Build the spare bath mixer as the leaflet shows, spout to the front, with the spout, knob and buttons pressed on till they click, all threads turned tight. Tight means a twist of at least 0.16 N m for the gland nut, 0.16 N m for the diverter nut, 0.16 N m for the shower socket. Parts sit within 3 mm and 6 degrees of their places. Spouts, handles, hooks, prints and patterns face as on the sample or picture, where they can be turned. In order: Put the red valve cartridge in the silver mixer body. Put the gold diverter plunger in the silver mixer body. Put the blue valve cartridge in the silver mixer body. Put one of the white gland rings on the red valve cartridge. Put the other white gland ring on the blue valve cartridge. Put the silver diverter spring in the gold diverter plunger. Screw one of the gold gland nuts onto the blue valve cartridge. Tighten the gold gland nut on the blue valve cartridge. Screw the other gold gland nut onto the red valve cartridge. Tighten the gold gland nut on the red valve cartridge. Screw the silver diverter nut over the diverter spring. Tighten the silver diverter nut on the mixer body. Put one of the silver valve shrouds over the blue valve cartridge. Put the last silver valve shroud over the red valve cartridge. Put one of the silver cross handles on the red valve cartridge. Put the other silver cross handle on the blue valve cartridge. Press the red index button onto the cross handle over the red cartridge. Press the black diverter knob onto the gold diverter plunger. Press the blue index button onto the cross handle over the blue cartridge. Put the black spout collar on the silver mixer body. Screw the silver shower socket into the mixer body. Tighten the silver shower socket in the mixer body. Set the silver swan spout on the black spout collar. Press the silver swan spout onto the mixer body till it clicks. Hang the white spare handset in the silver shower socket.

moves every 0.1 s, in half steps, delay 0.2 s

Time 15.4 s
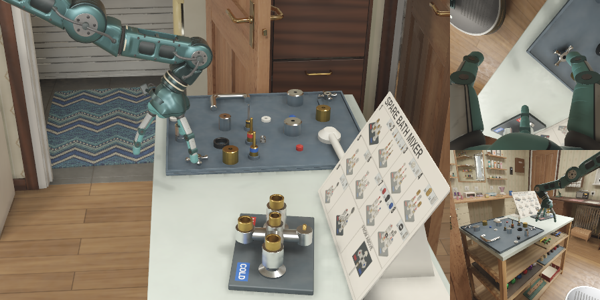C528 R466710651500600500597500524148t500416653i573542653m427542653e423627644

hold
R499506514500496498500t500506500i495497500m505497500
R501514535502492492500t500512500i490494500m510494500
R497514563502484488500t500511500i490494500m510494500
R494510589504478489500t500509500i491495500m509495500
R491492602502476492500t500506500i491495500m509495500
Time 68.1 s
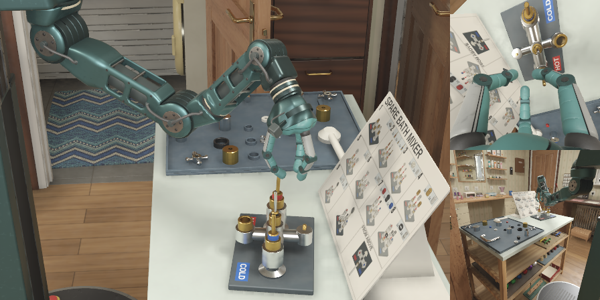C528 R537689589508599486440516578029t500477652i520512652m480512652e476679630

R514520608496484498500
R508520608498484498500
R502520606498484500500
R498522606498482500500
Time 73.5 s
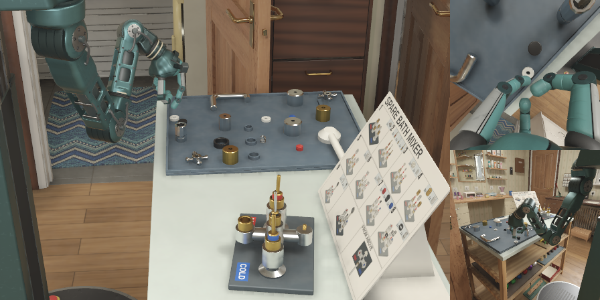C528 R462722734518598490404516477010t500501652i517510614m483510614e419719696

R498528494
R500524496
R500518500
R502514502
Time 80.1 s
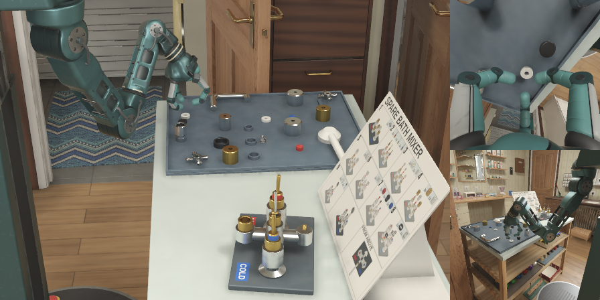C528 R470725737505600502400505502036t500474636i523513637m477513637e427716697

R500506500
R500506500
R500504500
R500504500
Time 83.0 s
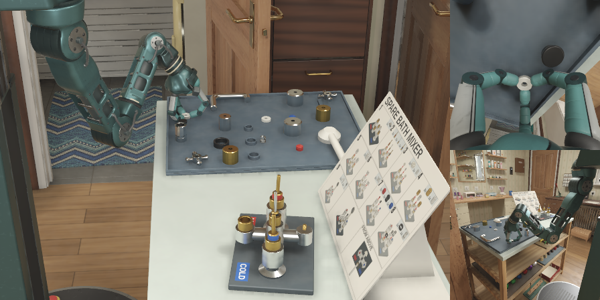C528 R470733737505600501400505502022t500479636i517510636m485509636e424719693

R520456480502512494500
R539462457502514492500
R555474435502516494500
R563480421502516496500
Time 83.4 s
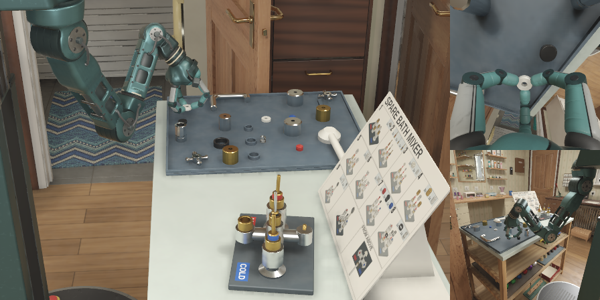C528 R473724734508600503401508508021t500479636i517510636m485509636e428717695

R565484413502518496500
R563484411500518498500
R561484411500518498500
R559482409500518498500
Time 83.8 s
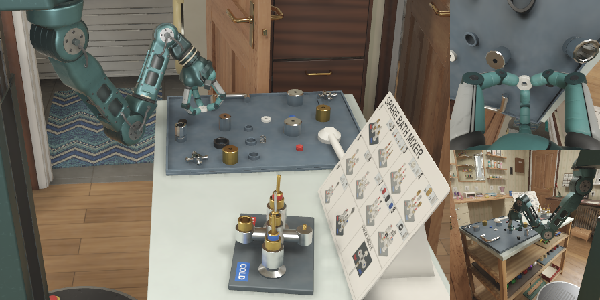C528 R487720717512599504403511520021t500479636i517510636m485509636e436717689

R557482409498518500500
R555482407498518500500
R551482405498518500500
R547480403498518498500
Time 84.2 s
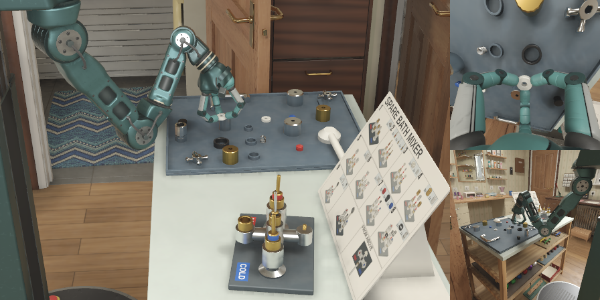C528 R500716697512599502406511533021t500479636i517510636m485509636e445715682

R545478403498518500500
R541476403498518500500
R537478401498518500500
R533478398498516500500
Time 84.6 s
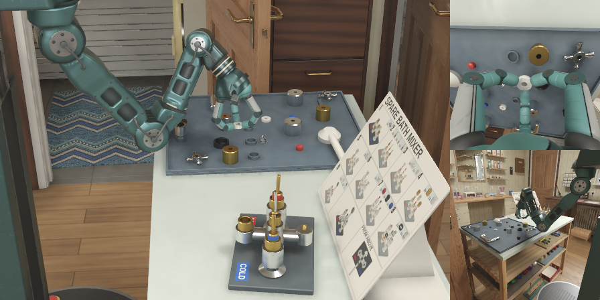C528 R509713678512599500411511544021t500479636i517510636m485509636e452713675

R532476396498516500500
R528476396498516500500i496497498m503497499
R526476396498516500500i496496498m503497499
R524474396500516500500i496496497m503497498
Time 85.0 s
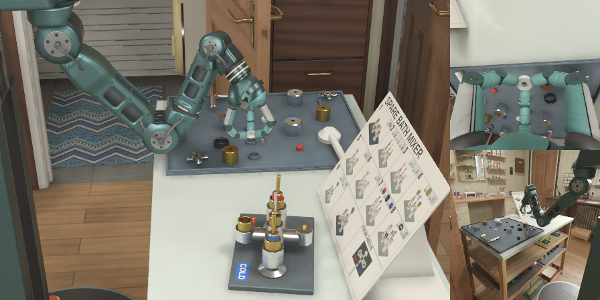C528 R516708656511599497417511555021t500479636i517510636m485509636e460708664

R522472394500516500500i496496497m503497498
R520474394500514502500i496496497m503497498
R520474394500514502500i496496497m503497498
R520472394500514500500i496496497m503497498
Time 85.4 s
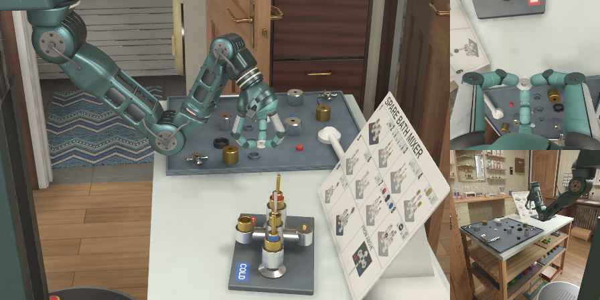C528 R522702634510599496424510564021t500479636i517510636m485509637e466702652

R518472396500514500500i496496497m503497498
R516474396500516502500i496496497m503497498
R515480406502516504500i496496497m503497498
R513486424502514504500i496496497m503497498
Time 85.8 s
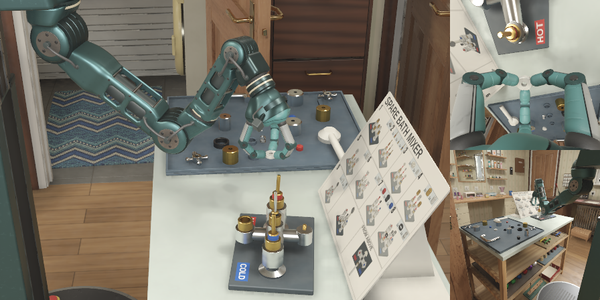C528 R526697611508600496431509572021t500479636i517510636m485509637e470693638

R507498452502512502500i496496497m503497498
R502508478500508500500i496496497m503497498
R502512496500504500500i496496497m503497498
R502510500i497496496m503497498
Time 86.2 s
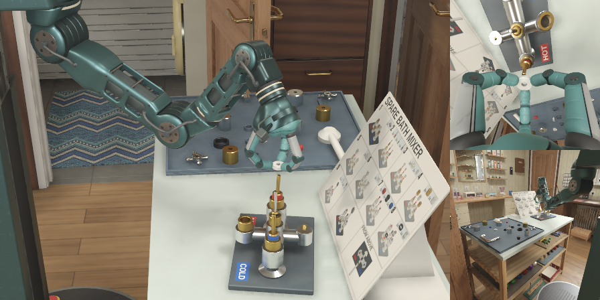C528 R528694594505600498439505579021t500479636i517510636m485509637e472685628

R500506500i497496496m503497498
Ri497496497m503497498
Ri496496497m503497498
R500500502i497496497m503497498
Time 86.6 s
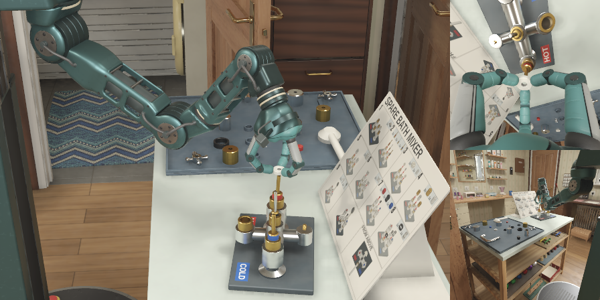C528 R528696594505600498440505580021t500479636i517510636m485509637e472685629

Ri497496497m503497498
Rt500503498i497496497m503497498
Ri497496498m503497498
R498506504i497496498m503497498
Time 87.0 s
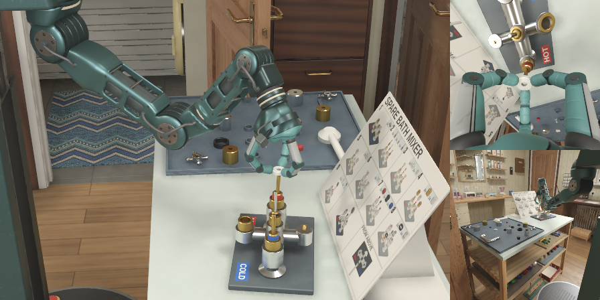C528 R528696594505600497440505580021t500479636i517510635m485509637e472685629

R496510506i497496498m503497498
R498514504i497496498m503497498
R500514502i497496498m503497498
Ri497496498m503497498
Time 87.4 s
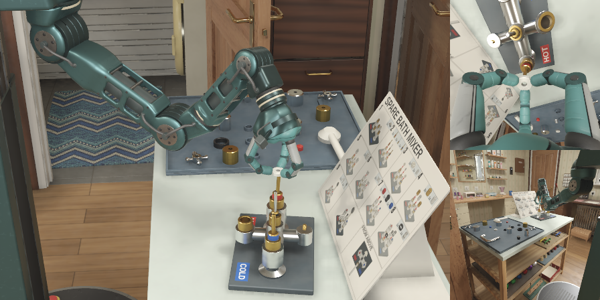C528 R528697594505600497440505580021t500480636i517510636m485509637e471687629

Rt500502500i497496498m503497499
Ri497496498m502497499
Ri497496498m502497499
Rt500503499i497496498m502497498
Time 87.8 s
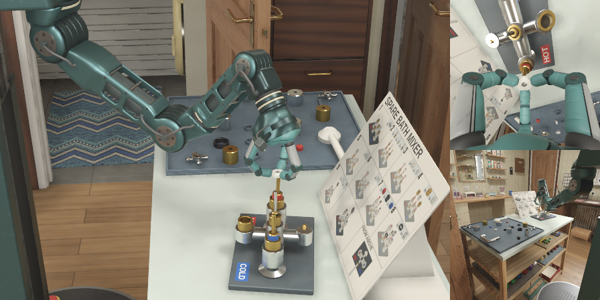C528 R528698595505600497440505580021t500480635i517510636m485509636e471688630

R500494500i497496498m502497498
R500486500i497496498m502497498
R500484500i497496497m502497498
R500488500i497496497m502496498
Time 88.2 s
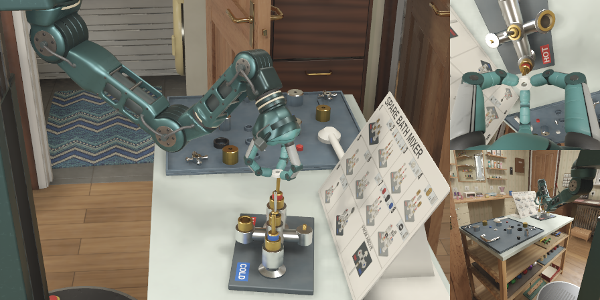C528 R528698595505600497440505580021t500479636i517510636m485509636e472687629

Ri497496497m502496498
Ri497496498m502496499
Ri497496498m502496499
Ri497496498m502496498
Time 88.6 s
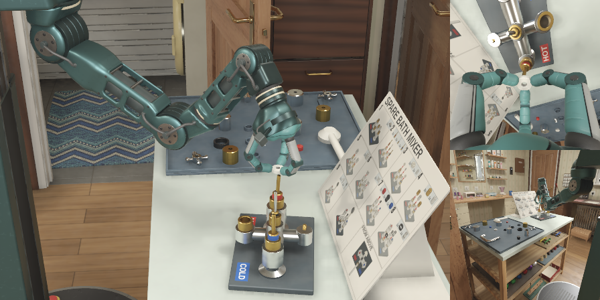C528 R528696595505600497440505580021t500479636i517510636m485509636e472686629

R500502500i497496498m502496498
R500506500i497496498m502496498
R500512498i497496498m502496498
R500516498i497496498m502496498
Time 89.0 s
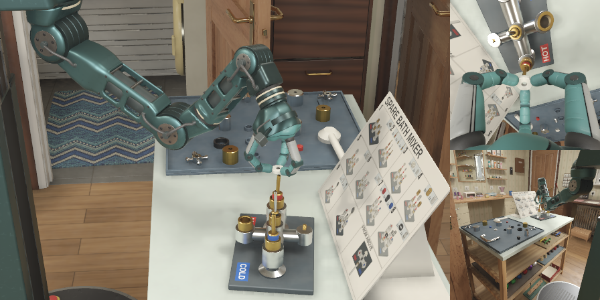C528 R528696595505600497440505580021t500479636i517510636m485509637e472686629

R500514500i497496498m502496498
R500508500i497496498m502496498
Ri497496497m502496498
Ri497496497m502496498
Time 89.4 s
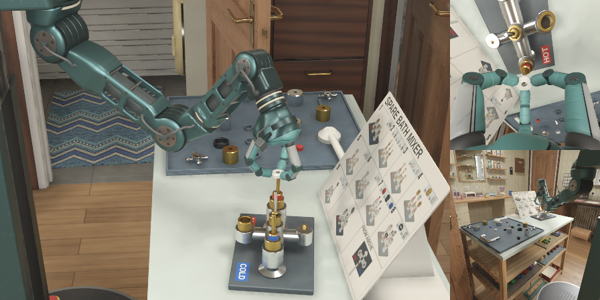C528 R528698594505600497440505580021t500479636i517510636m485509636e471687629

Ri497496498m502496499
Ri497496498m502496499
R500498498i497496498m502496499
R498496498i497496498m502496499
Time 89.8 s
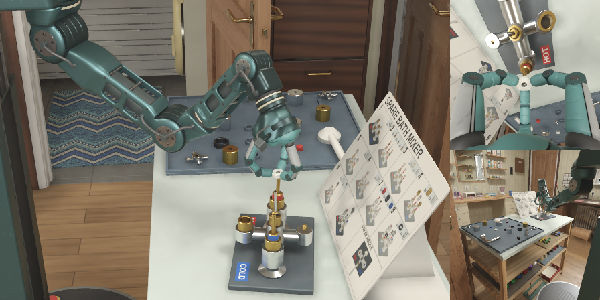C528 R528698594505600497440505580021t500480636i517510636m485509636e471688629

R498500498i497496498m502496498
R500506498i497496498m502496498
Ri497496498m502496498
Ri497496498m502496499
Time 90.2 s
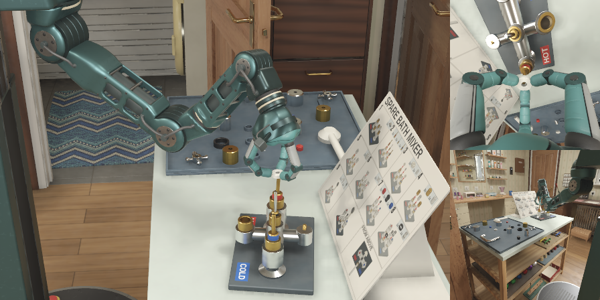C528 R528698594505600497440505580021t500479636i517510636m485509636e471687629

Ri497496498m502496499
Ri497496498m502496499
Ri497496498m502496499
R502498502i497496498m502496499
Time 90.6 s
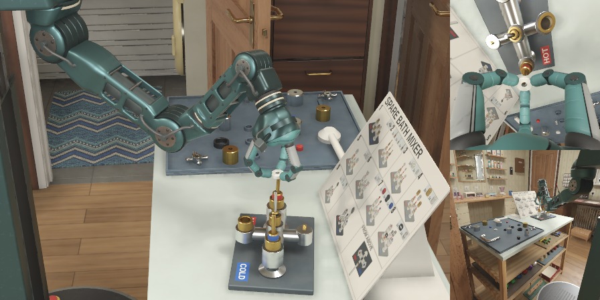C528 R528698594505600497440505580021t500479636i516510636m485509636e471687629

R502496504i497496498m502496499
R504500506i497496498m502496498
R502506504i497496498m502496498
Ri497496498m502496498
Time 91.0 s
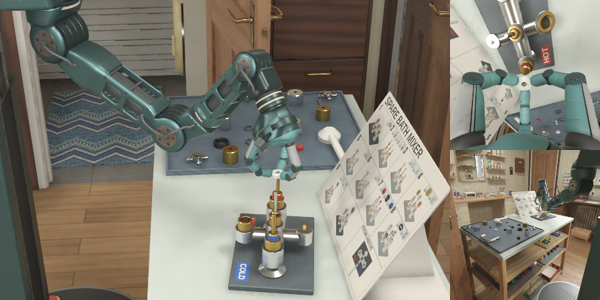C528 R528698594505600498440505580021t500479636i516510636m485509637e471687629

R500504502i497496498m502496498
Ri497496498m502496498
Ri497496498m502496498
R500502500i497496498m502496498
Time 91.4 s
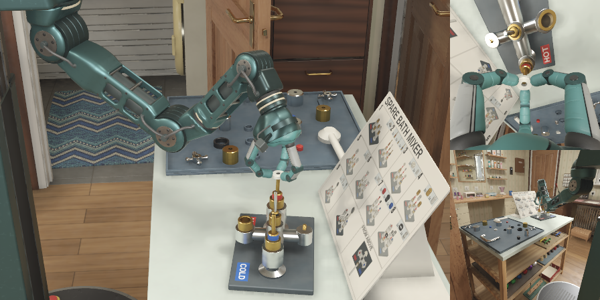C528 R528699595505600497440505580021t500479636i517510636m485509636e471688630

R500514500i497496498m502496498
R500528500i497496498m502496498
R500536500i497496498m502496498
R498534498i497496498m502496498
R498526498i497496497m502496498
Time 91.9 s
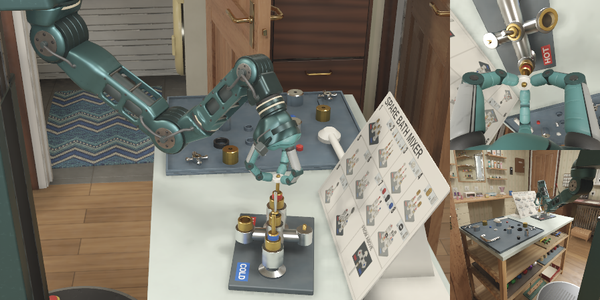C528 R528703595505600498440505580021t500479636i517510636m485509636e469691630

R500518500i497496497m502496498
R500510500i497496497m502496498
R500506500i497496498m502496498
Ri497496498m502496498
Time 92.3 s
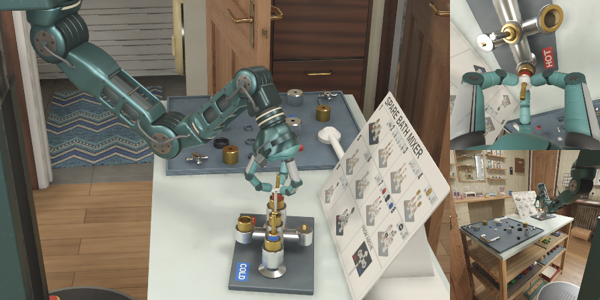C528 R528708594505600497440505580021t500479636i516510636m485509636e468693631

Ri497496498m502496498
Ri497496498m502496498
Ri497496498m502496498
Rt500502499i498497498m502497498
R500500500500502500500t500501500i499499500m501499500
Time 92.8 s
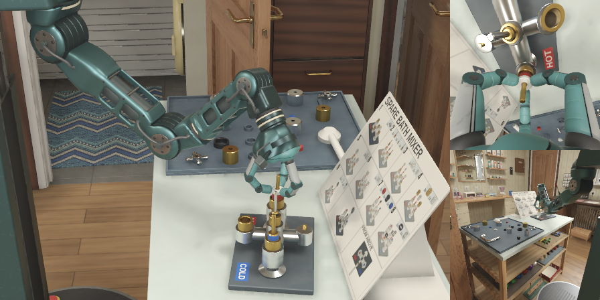C528 R528709594505600497440505580021t500479636i516510636m485509636e468693631

Rt500499500i501500500m499500500
Rt500499500i501501500m499501500
R500496500t500498500i502501500m498501500
R500486500500498500500t500497500i502501500m498501500
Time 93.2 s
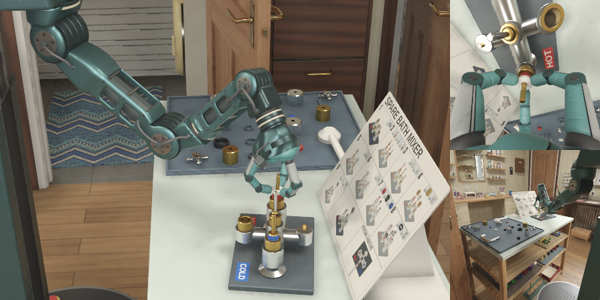C528 R528709594505600497441505580023t500478637i517510636m484509637e468693631

R500474502t500495500i505503500m494503500
R504476506500502500500t500497500m494503500
R512484516502504502500
R523494538504502502500
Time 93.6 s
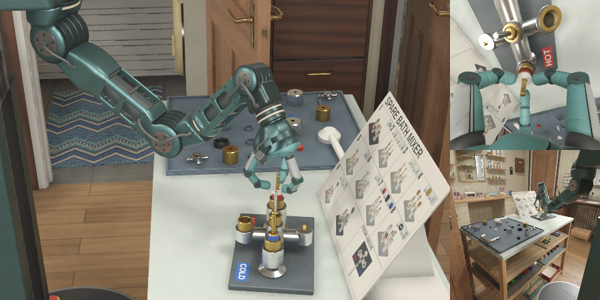C528 R528705595505600497441505580033t500474637i521512636m479512637e469691631

R533498562506500502500
R539500583506500502500
R543502593506502502500
R543506599508502500500
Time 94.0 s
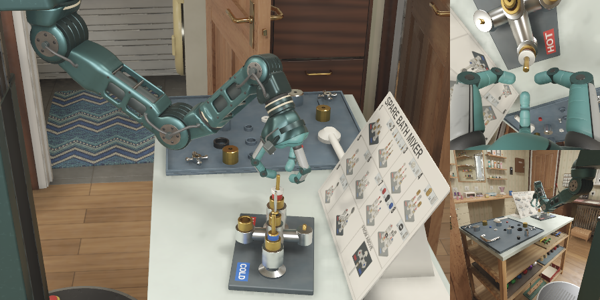C528 R535704607503600501442501581036t500474637i523513636m477513637e474688637

R541506599508502500500
R535508601508504502500
R531510602506504502500
R524510604504502502500
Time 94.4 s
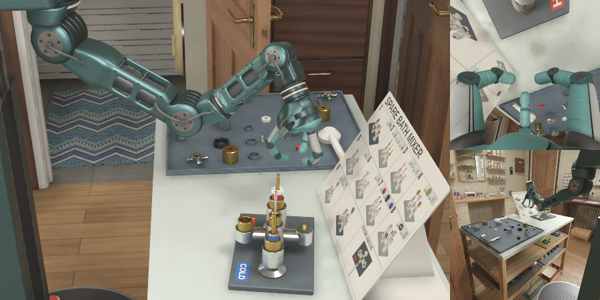C528 R543705629502600507443496582036t500474637i523513636m477513637e478684648

R521510604504502502500
R514510606504504502500
R510510606504504502500
R506512606502502502500
